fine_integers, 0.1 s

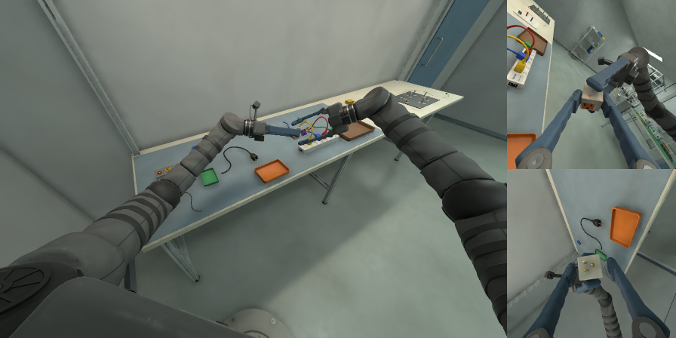R 700 -4 239, 5 83 -55, -42 -48 -77, 64. L 696 17 236, 25 -96 -13, -76 -28 59, 39. Camera 100 21 589, 70 19 -69, 26 -97 0
70035,-447,23900,-21062,4988,1973,6369,69615,1660,23575,16771,-5862,8759,3877

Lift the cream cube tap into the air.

70032,12,23583,-21049,5002,1949,6369,69608,1661,23600,16790,-5879,8749,2747
